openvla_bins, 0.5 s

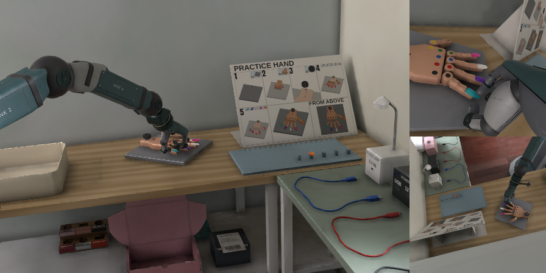R -102 51 1605, -11 86 50, 81 -21 54, 9, tips 18 30 106, 18 64 108, 6 43 74. Base. Camera 591, -6 -94 -32

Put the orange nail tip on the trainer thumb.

134 121 118 128 129 126 24 128 128 128 128 128 128 128 128 128 128 128 128
